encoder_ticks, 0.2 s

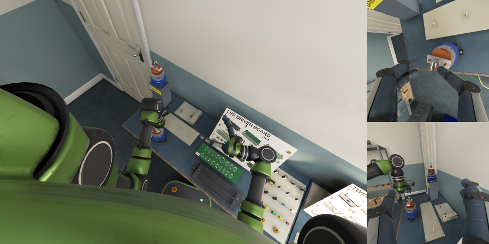R joints 4 -16 110 91 -102 4, 418 -12 398, 53 85 0, 85 -53 0, 126, tips 0 -75 146, 12 74 147, -12 74 147. L joints 11 -8 111 9 -111 48, 430 319 218, 27 39 -88, -48 -74 -48, 36, tips 0 27 145, 12 -26 147, -12 -26 147. Torso joints 839. Camera 92 21 1025, 43 15 -89, 33 -94 0
2090,1869,3300,3082,891,2097,126,0,-75,146,12,74,147,-12,74,147,2172,1961,3314,2152,782,2598,36,0,27,145,12,-26,147,-12,-26,147,839

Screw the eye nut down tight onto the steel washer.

2090,1869,3300,3082,891,2097,126,0,-75,146,12,74,147,-12,74,147,2218,2016,3266,2285,832,2998,36,0,27,145,12,-25,147,-12,-26,147,839
